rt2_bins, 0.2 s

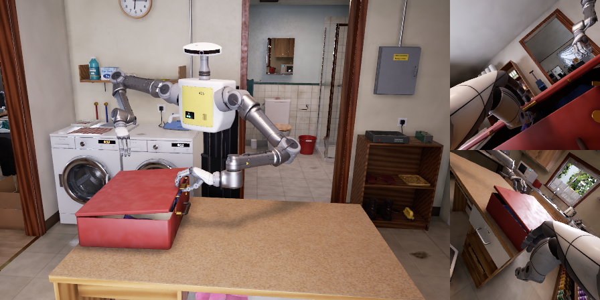R 394 -283 188, 7 11 -99, 57 81 14, 44, tips 14 21 134, 25 81 135, 6 81 135, -11 82 132. L 557 251 166, 40 -67 -63, -32 54 -78, 22, tips 15 -32 134, 25 -69 135, 6 -70 135, -12 -70 132. Base. Camera 1660 1205 729, -80 -53 -27, -55 83 1

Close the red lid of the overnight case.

0 128 128 128 128 128 128 147 128 128 128 128 128 128 128 128 128 128 128 128 128 128 125 126 128 128 202 128 128 128 128 128 128 128 128 128 128 128 128 128 128 128
